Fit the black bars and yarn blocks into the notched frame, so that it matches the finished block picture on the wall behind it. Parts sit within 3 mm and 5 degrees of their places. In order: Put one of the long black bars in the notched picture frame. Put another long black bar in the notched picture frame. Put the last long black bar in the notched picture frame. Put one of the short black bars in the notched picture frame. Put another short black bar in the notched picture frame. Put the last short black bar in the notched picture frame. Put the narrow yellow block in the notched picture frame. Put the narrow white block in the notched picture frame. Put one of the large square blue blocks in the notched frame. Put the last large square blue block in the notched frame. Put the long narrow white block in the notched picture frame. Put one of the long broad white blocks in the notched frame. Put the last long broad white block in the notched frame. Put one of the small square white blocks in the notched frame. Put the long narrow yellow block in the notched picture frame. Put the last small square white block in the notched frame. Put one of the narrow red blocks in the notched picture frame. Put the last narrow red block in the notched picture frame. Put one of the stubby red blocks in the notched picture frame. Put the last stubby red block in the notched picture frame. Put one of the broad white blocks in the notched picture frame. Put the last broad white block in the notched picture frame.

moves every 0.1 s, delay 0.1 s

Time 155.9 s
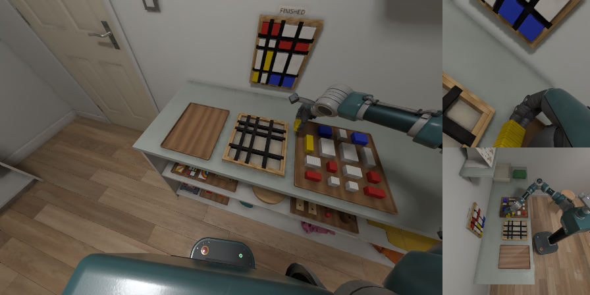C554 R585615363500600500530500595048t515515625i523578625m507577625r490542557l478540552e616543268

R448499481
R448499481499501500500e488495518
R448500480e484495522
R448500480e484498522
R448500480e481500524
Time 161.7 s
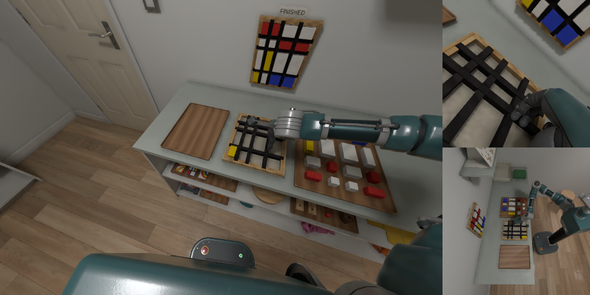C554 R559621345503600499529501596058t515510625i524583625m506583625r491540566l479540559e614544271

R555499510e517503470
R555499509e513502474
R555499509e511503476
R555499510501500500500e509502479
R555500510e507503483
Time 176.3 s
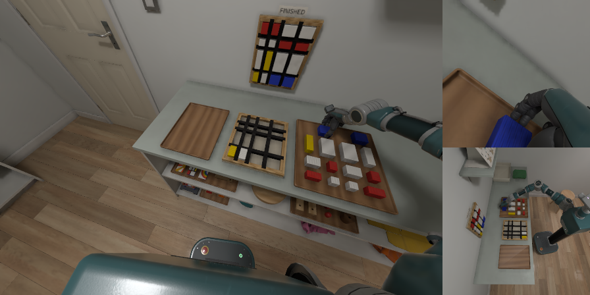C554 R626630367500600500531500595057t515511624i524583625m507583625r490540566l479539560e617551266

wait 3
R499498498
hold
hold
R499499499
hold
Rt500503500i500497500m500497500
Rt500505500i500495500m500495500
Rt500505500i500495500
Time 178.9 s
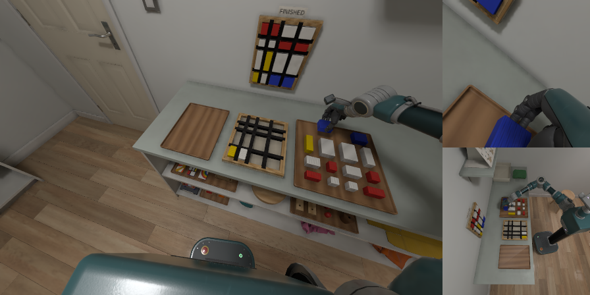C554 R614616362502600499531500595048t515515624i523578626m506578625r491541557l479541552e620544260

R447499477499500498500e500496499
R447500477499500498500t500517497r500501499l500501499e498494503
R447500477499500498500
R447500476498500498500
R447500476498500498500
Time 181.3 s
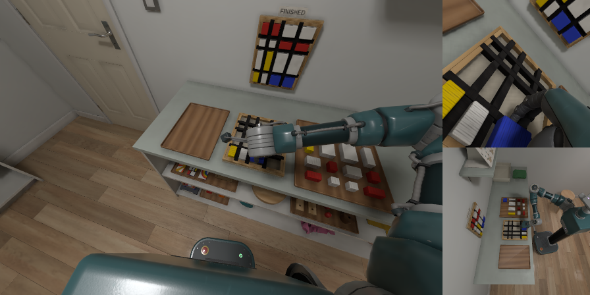C554 R538621328513599495531501595048t514515624i523578626m506578625r490542556l478542551e600542289

hold
hold
R500501500500500501500
R500503500500500502500
R500505500
R499506499
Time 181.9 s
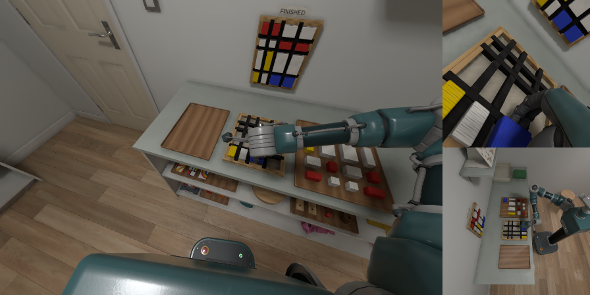C554 R538623329511599495531502595048t514515624i523578626m506578625r490542556l478542551e600543289

R498506499
R497505500
R498504500
R499504499500500502500
R502504498502500508500e513505487
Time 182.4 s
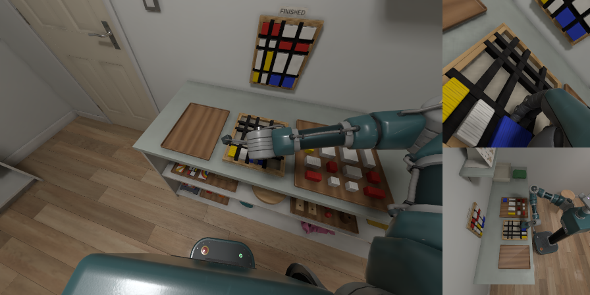C554 R538626329510599495532502595048t514515624i523578626m506578625r490542556l478542551e600545289

R504504498504500513500e522505478
R503503498504500510500e517507482
hold
hold
hold
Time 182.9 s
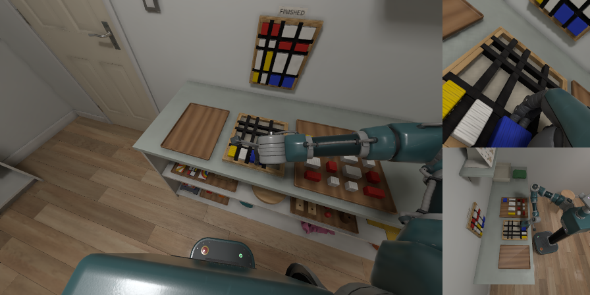C554 R538627329497600500531501595048t514515624i523578626m506578625r490542556l478542551e606547283

Rt501509499i500496499m500496499
R499501498t500501500i501500500m500500501
Rt500499500i500501500m500501500
R499501499t500499500i500502500m500502500
Rt500499500i500502500m500503500
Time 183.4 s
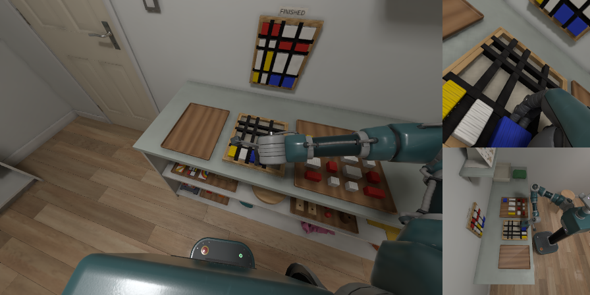C554 R538627329497600500531501595051t514513624i524579625m506579625r490542556l478542551e607547283

R500501500t500498500i500503500m500504500
R500499500t500497500i500504500m500504500
R499496500t500498500i500505501m500504501
R498491500
R500487499t501500500i500501500m500500501r500498503l500500502
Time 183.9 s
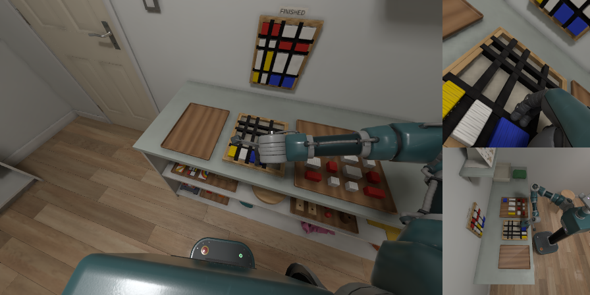C554 R539626329497600499531502595059t513510624i524584626m506584625r490542556l478542551e607547282

R507488501i500499499m500499500r500498506l501498505
R517491503r500499505l501496505
R529494506i500499500r500500503l501498505e518494475
R538497507r500500502l500500503e520497469
R545499509r500500502l500500503e523500463
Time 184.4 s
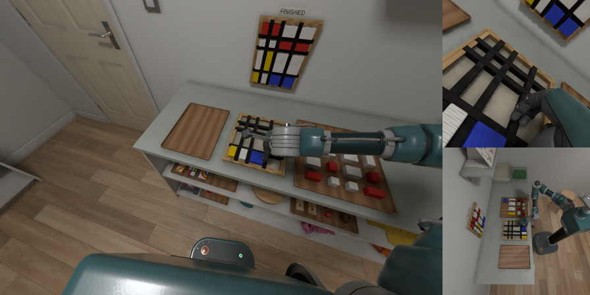C554 R550621331497600499531502595058t514510624i524583625m506583625r490541562l479539558e614544272

R550500511r500500502e522502461
R552499512r500500502e518502463
R553500511500499499500r500500502e515503465
R552499511r500500502e512504469
R552499511e510504472
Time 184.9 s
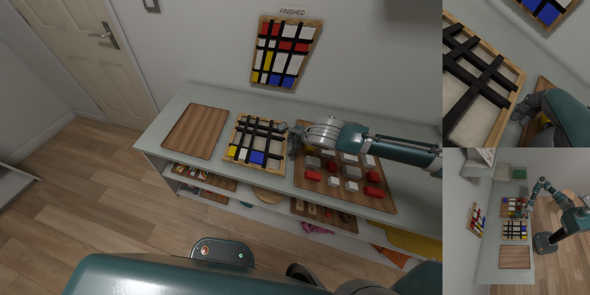C554 R578621338498600499530502595058t514510624i524583626m506583625r490540565l478539559e622545253

R552499511e507503478
R552499511501500499500e506506480
R552499511e504507485
R552500510
R552499511
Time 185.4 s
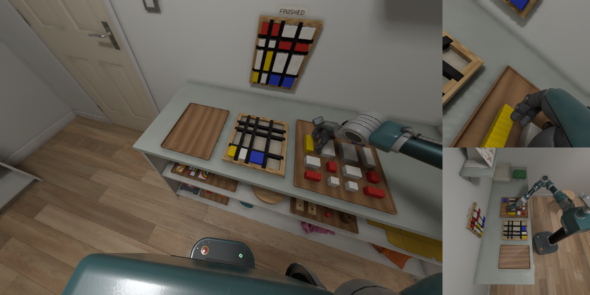C554 R604621343498600499530501595058t514510624i524583626m506583625r490540566l478539559e624547245

R552499511
R551499511
R551498511501499499500
R551498511
R551499510
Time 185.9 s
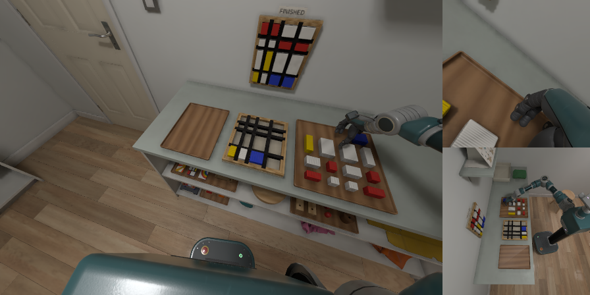C554 R632621349498600500530501596058t514510624i524583626m506583625r490540566l478539559e624548245

R547499510e494502521
R543499509
R536499508501500498500
R529503505
R520506503
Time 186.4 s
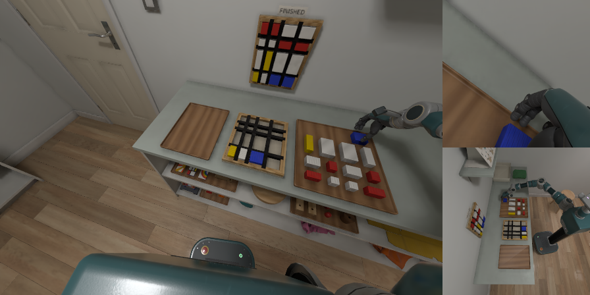C554 R656622354499600500530500596058t514510624i524583626m506583625r490540566l478539559e622550255

R512509502
R504506500
hold
R498498499
hold
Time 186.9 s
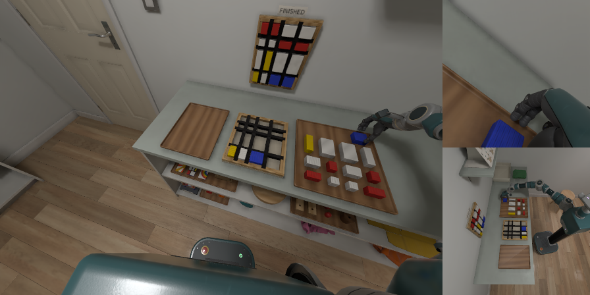C554 R661625355500600500530500596058t514510624i524583626m506583625r490540566l478539559e620554260

R498499499
hold
hold
R498498498
R498497498500499500500
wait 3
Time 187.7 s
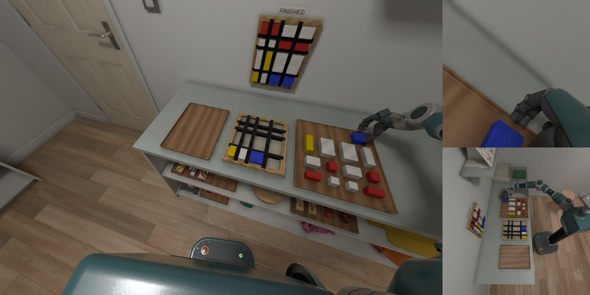C554 R661624355500600500529500596058t514510624i524583626m506583625r490540566l478539559e620554260

R498505499500502500500
R498512499500503500500
R498513499
R499509499500501499500
hold
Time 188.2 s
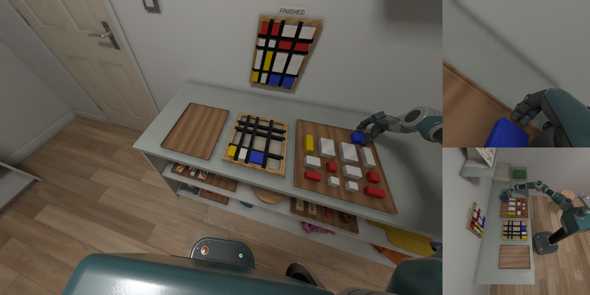C554 R661629355499600500531500595058t514510624i524583626m506583625r490540566l478539559e619556261

R498500498
hold
hold
Rt501503500i500498500m500497500
Rt501505500i500495500m500495500
Rt500505500m500495500
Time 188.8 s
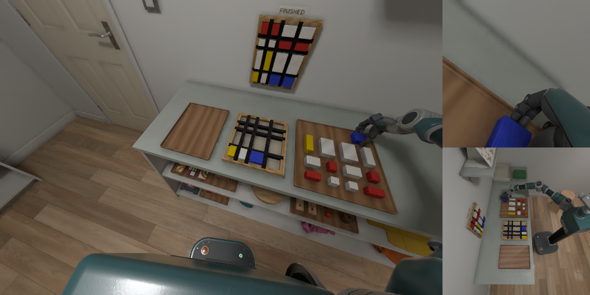C554 R661630355500600500532500595055t515512624i524582626m506581625r490540566l478539559e619556261

Rt500505500i500495500m500495500
Rt500502500i500499500m500499500
Rt501509499i500496499m500496499r500500498l501500499
Rt501516498i499493499m500494498r500500497l501500497
Rt501518498i499492499m500492498r500500497
Rt501519497i499491499m500491498r500500497l501500497
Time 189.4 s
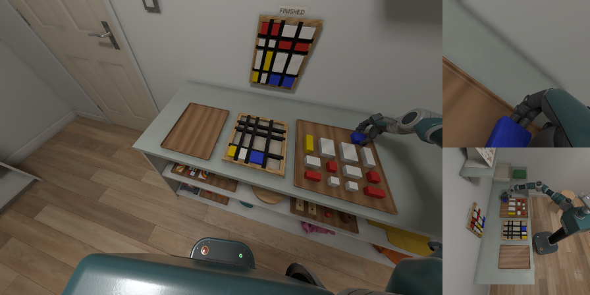C554 R661630355500600500532500595048t515515624i524578625m506578625r490540564l479539557e619556261

R498496498t501518497i499490499r500500497
R498493498r500500497l500500498
R498485499r500500497l500500498
R496478499
R489472496r500501497l500501498
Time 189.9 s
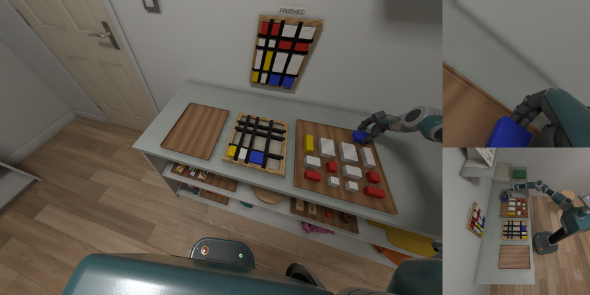C554 R661626355500600500532500595048t515515624i523578625m506578625r490540559l479539554e620555260

R480470493e506482485
R467478489499500499500e507483478
R454490486r499501499l500501499e507488475
R448498483499500498500e506493475
R448499483
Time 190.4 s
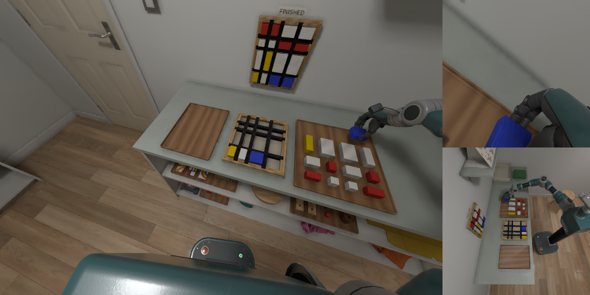C554 R645616351502600500532500595048t515515624i523578625m506578625r490541557l478541552e623547249

R447499483499500499500r500501499l500501499
R447499484499500499500
R447499484499500498500
R448500484
R448500484499500499500e500496500
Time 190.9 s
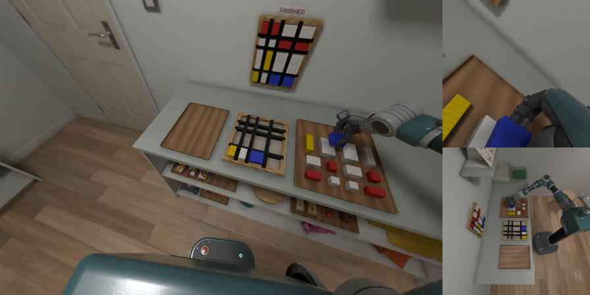C554 R618615342506600499532499595048t515515624i523578625m506578625r490542556l478542551e625546241

R448500484499500498500
R448499484499499498500
R448500484498499499500
R448499484499500499500
R448500484499500498500
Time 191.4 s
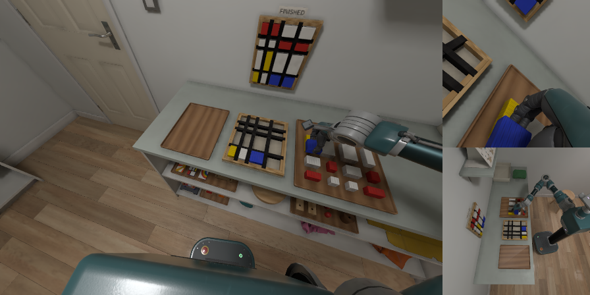C554 R591616334509600497531500595048t515515624i523578625m506578625r490542556l478542551e625546244

R448500484499500498500e491493529
R449499484499500498500e488491533
R452499485e485493534
R457501486499500499500e484496533
R464504488499500499500e485498530
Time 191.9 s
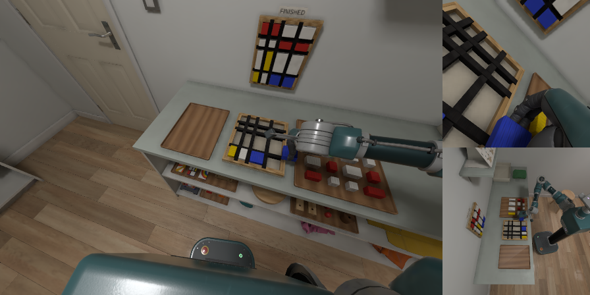C554 R565616326512599496531500595048t515515624i523578625m506578625r490542556l478542551e620542260

R471507490
R481511494
R490513496
R496508498
R498503499
